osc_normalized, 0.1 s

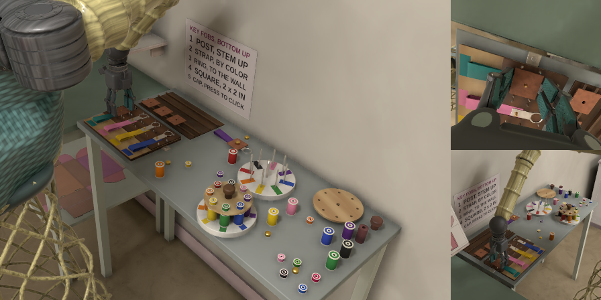R 624 249 35, -1 -1 -100, 99 -16 -1, 59. Base. Camera -363 -900 905, 68 46 -57, 60 -79 7

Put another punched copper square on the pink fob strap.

[0.001, -0.001, 0.016, 0.000, 0.000, 0.000, -0.06, 0.000, 0.000, 0.000]
